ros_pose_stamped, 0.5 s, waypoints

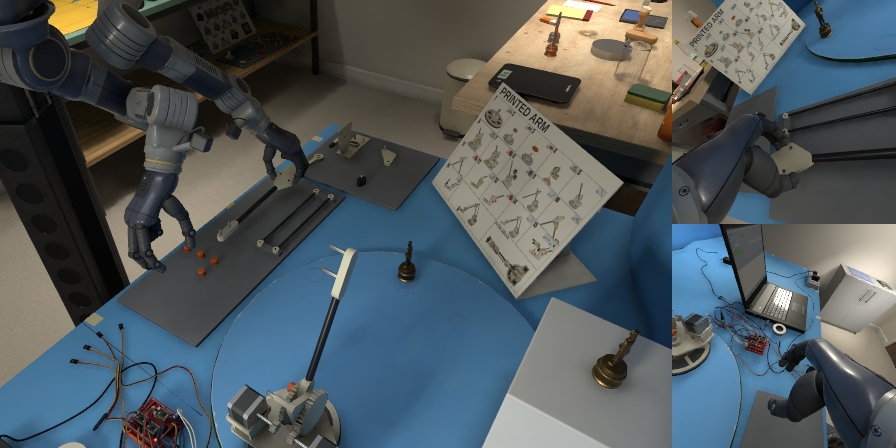R 298 -359 210, 27 -15 -95, -62 -79 -5, 50, tips 15 14 125, 23 80 126, 7 80 125, -10 40 66, -22 39 59. L 431 77 62, 0 0 -100, -100 10 0, 38, tips 15 -18 124, 23 -71 125, 7 -71 125, -10 -42 57, -22 -41 51. Base. Camera 596 -991 816, -3 76 -65, 100 3 -1
right_pose: {position: {x: 0.2984, y: -0.3589, z: 0.2099}, orientation: {x: 0.932, y: -0.327, z: 0.153, w: 0.027}}
right_gripper: {position: 0.0503}
right_thumb: {thumb_x: 0.0147, thumb_y: 0.0144, thumb_z: 0.1246}
right_index: {index_x: 0.0235, index_y: 0.0796, index_z: 0.1256}
right_middle: {middle_x: 0.0066, middle_y: 0.0798, middle_z: 0.1251}
right_ring: {ring_x: -0.0097, ring_y: 0.0403, ring_z: 0.0658}
right_little: {little_x: -0.0217, little_y: 0.0393, little_z: 0.0590}
left_pose: {position: {x: 0.4305, y: 0.0767, z: 0.0625}, orientation: {x: -0.672, y: 0.740, z: -0.001, w: 0.002}}
left_gripper: {position: 0.0385}
left_thumb: {thumb_x: 0.0148, thumb_y: -0.0175, thumb_z: 0.1242}
left_index: {index_x: 0.0233, index_y: -0.0712, index_z: 0.1249}
left_middle: {middle_x: 0.0068, middle_y: -0.0709, middle_z: 0.1248}
left_ring: {ring_x: -0.0097, ring_y: -0.0419, ring_z: 0.0566}
left_little: {little_x: -0.0216, little_y: -0.0412, little_z: 0.0514}
base: {forward: 0.0000, left: 0.0000, turn_left: 0.000}

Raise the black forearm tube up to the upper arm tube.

right_pose: {position: {x: 0.2983, y: -0.3590, z: 0.2099}, orientation: {x: 0.932, y: -0.326, z: 0.152, w: 0.028}}
right_gripper: {position: 0.0502}
right_thumb: {thumb_x: 0.0146, thumb_y: 0.0145, thumb_z: 0.1246}
right_middle: {middle_x: 0.0066, middle_y: 0.0807, middle_z: 0.1251}
right_ring: {ring_x: -0.0097, ring_y: 0.0402, ring_z: 0.0658}
right_little: {little_x: -0.0213, little_y: 0.0393, little_z: 0.0584}
left_pose: {position: {x: 0.4960, y: 0.0888, z: 0.1211}, orientation: {x: -0.697, y: 0.713, z: -0.068, w: 0.031}}
left_gripper: {position: 0.0238}
left_thumb: {thumb_x: 0.0171, thumb_y: -0.0470, thumb_z: 0.1162}
left_index: {index_x: 0.0217, index_y: -0.0563, index_z: 0.1211}
left_middle: {middle_x: 0.0061, middle_y: -0.0570, middle_z: 0.1199}
left_ring: {ring_x: -0.0106, ring_y: -0.0426, ring_z: 0.0559}
left_little: {little_x: -0.0215, little_y: -0.0418, little_z: 0.0506}
